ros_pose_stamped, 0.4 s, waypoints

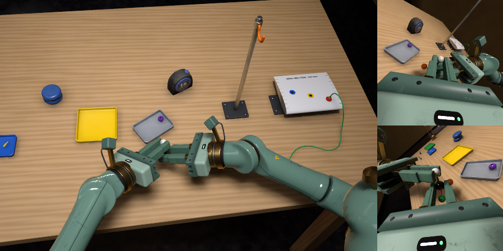R 515 278 71, 23 92 -33, 91 -33 -27, 21. L 520 286 107, 70 -69 -22, -58 -71 39, 16. Camera 18 312 962, 54 -9 -83, -8 -99 6
right_pose: {position: {x: 0.5153, y: 0.2775, z: 0.0709}, orientation: {x: -0.708, y: -0.403, z: -0.402, w: 0.417}}
right_gripper: {position: 0.0208}
left_pose: {position: {x: 0.5203, y: 0.2859, z: 0.1068}, orientation: {x: 0.767, y: -0.141, z: 0.518, w: 0.351}}
left_gripper: {position: 0.0156}

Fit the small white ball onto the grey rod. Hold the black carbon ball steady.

right_pose: {position: {x: 0.5154, y: 0.2768, z: 0.0726}, orientation: {x: -0.708, y: -0.403, z: -0.402, w: 0.417}}
right_gripper: {position: 0.0000}
left_pose: {position: {x: 0.5197, y: 0.2865, z: 0.1028}, orientation: {x: 0.767, y: -0.141, z: 0.518, w: 0.351}}
left_gripper: {position: 0.0003}
